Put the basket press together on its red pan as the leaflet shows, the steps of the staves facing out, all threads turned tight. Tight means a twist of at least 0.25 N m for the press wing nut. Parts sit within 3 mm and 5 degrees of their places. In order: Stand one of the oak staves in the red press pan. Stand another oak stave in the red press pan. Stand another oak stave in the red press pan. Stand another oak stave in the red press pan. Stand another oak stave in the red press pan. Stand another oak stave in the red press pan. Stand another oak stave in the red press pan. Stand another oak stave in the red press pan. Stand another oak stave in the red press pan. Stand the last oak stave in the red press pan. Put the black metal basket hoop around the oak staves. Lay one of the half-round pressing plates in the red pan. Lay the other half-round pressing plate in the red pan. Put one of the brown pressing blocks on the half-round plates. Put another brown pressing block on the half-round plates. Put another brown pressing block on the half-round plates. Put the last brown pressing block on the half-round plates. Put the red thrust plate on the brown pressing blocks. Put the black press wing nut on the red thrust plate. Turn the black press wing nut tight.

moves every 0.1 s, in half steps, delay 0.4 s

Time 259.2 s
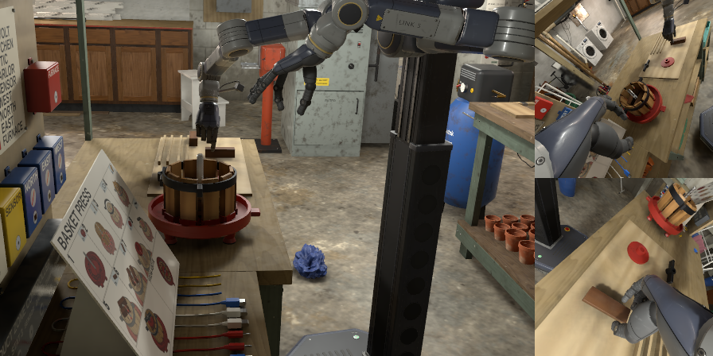C519 R460640725499597523506523403023t515520624i515573625m507544574r490541566l478539560e480548679 L516565549501600500586499449066t515469624i521419625m504355610r485371611l468387597e613522524

hold
Rt500506500i500496500
hold
Ri500496500
Rt500505500i500496500
Rt500499500i500496500
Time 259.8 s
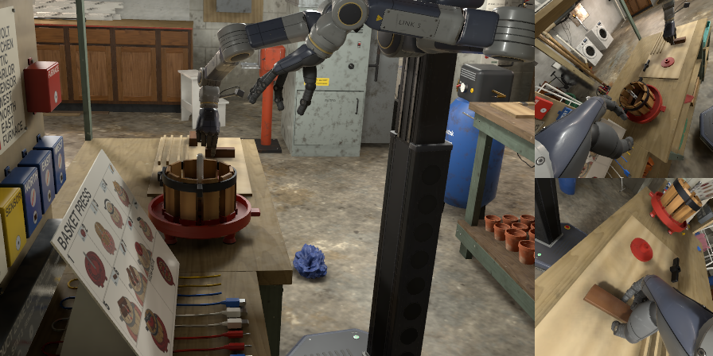C519 R460643725498597523506523403023t515520624i515573625m507544574r490541566l478539560e480549680 L516565549501600500586499449066t515469624i521419625m504355610r485371611l468387597e613522524

Rt500503499i500497499
Rt500508498i501493498m500500498r500500498l501500498
Rt501514496i502489497m500500497r500500497
Rt501513497m500500497l501500497
Ri501489497m500500497r500500497
Ri501488497m500500497r500500497l501500498
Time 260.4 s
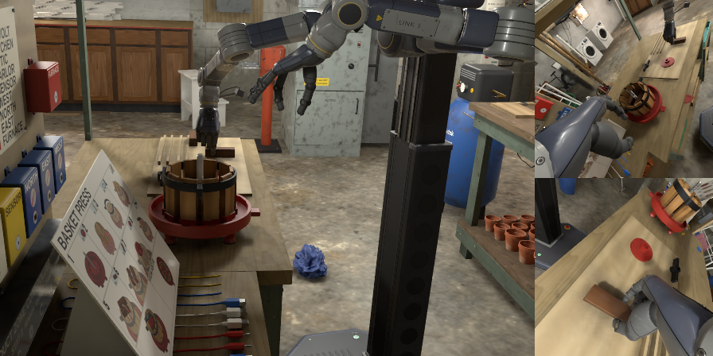C519 R460643725498597523506523403016t515526624i515568625m507544574r490540566l479539560e480549680 L516565549501600500586499449066t515469624i521419625m504355610r485371611l468387597e613522524

Rm500500497r500500497l500500498
R501486494m500500497r500500497l500500498
R500462484e496474479
R499444460m500500497r500501497l500501498e499458455
R499438432e509450428
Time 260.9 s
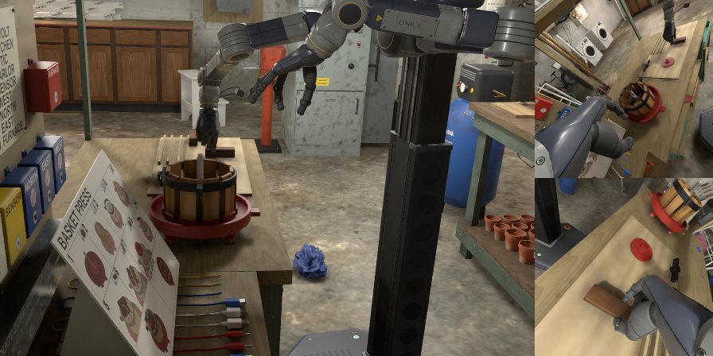C519 R460643725498597523506523403014t515527624i515568625m507544569r490540561l479540556e480549680 L516565549501600500586499449066t515469624i521419625m504355610r485371611l468387597e613522524

R500442411m500500497l500501498e520452414
R499450401r499501498l500501498e526460418
R498458398e535458416
R498464398m500501499e539464423
R498466398r500502499e545466426
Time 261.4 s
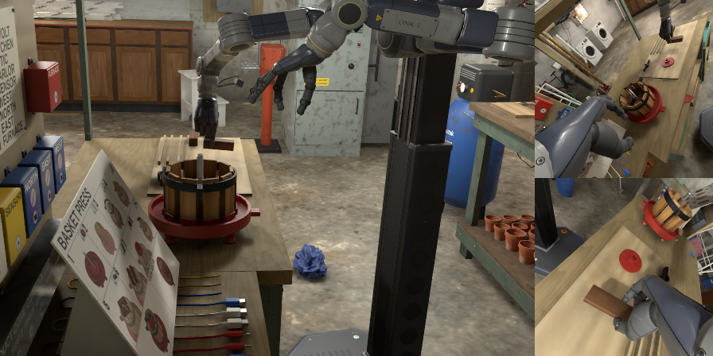C519 R460630711498597523506523403014t515527624i515568625m507544565r490541558l479541553e482538665 L516565549501600500586499449066t515469624i521419625m504355610r485371611l468387597e613522524

R496464399e547462435 Le498496499
R498468398e550464441
R499466397
R498466398
R498466398e554470458
